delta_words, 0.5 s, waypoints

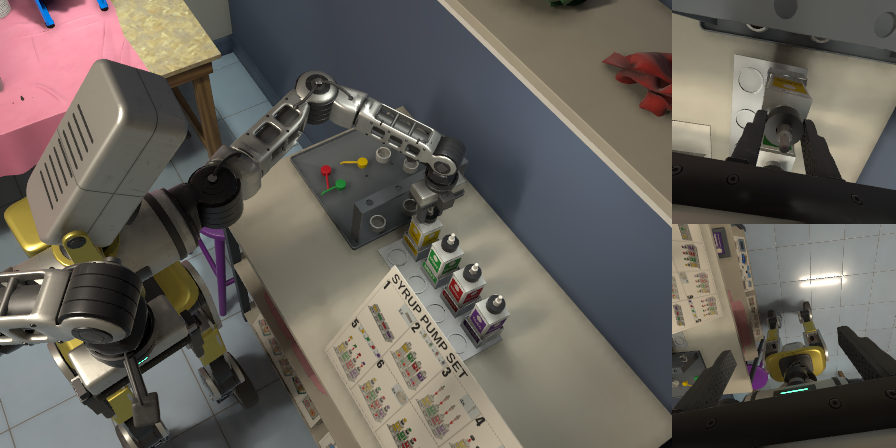R -191 716 233, 0 100 0, -79 0 -62, 110. L 260 1144 758, 0 100 0, 89 0 45, 37. Base. Camera 1302, 3 84 54, 100 -4 0

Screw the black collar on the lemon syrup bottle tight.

L right 0 cw 42 close 10 B500500500
